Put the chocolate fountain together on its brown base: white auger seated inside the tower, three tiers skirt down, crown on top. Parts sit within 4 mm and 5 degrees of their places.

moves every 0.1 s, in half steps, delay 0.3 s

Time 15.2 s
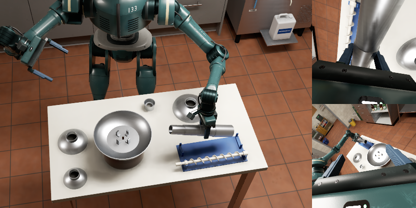C553 R424799513587543474457538418110e367834573 L567895509495598479475519595051e588858592

L411444492493502537500
L411444492493502537500e474520484
L411444492493500537500
L413446492493500537500
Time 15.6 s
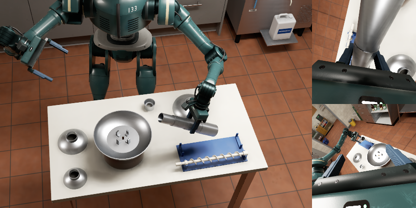C553 R424799513587543474457538418110e367834573 L549883507469592475470516594051e585860589

L413446492493500535500
L413446492493500537500
L411448492492500537500
L411450492491502537500e454528486
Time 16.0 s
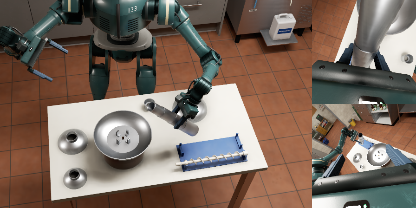C553 R424799513587543474457538418110e367834573 L530872506445578471467512594051e579864585

L411452492493502537500e449530487
L409454493493500537500
L407458493493500537500
L407464495493500535500
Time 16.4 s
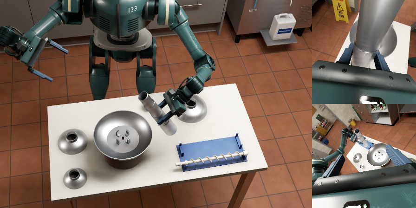C553 R424799513587543474457538418110e367834573 L511861504426559468465507593051e569870582

L403474495495500531500
L403486493495500527500
L421500494496500517500e443524497
L447510497499500508500
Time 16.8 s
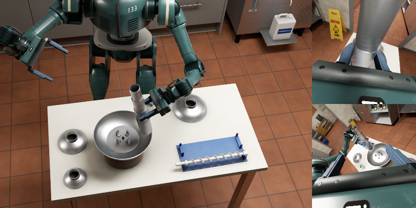C553 R424799513587543474457538418110e367834573 L492853503413536466464502593051e558876581

L474508500
hold
hold
hold
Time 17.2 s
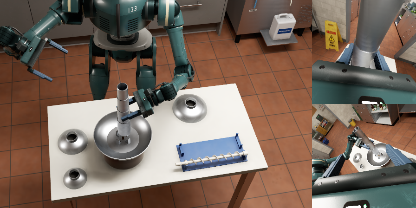C553 R424799513587543474457538418110e367834573 L477854501410526465464500593051e549879580

hold
hold
hold
L502498500
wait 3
L501518506
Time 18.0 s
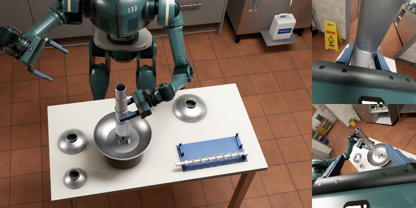C553 R424799513587543474457538418110e367834573 L477854501410526465464500593051e549879581

L501536508498500500500
L501540508
L500530504
L500526502
L500522500
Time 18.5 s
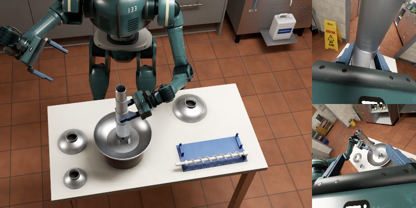C553 R424799513587543474457538418110e367834573 L477859502410526465464501593051e550882584

L498520500
L498518500
L500518502
L500518502
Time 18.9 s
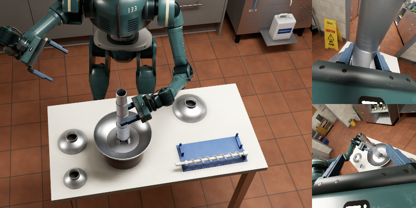C553 R424799513587543474457538418110e367834573 L477864503410526465464501593051e550883586

hold
L500502500
hold
hold
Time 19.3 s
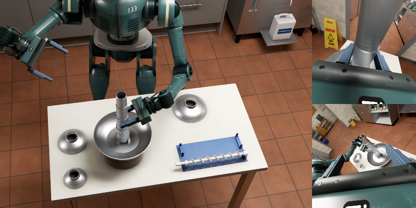C553 R424799513587543474457538418110e367834573 L477869503410526465464501593051e549884587

L500498500500500500521
hold
hold
hold
hold
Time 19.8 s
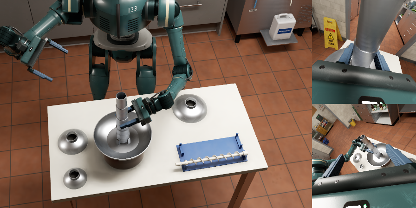C553 R424799513587543474457538418110e367834573 L477868503410526465464501593060e549884587

hold
hold
hold
hold
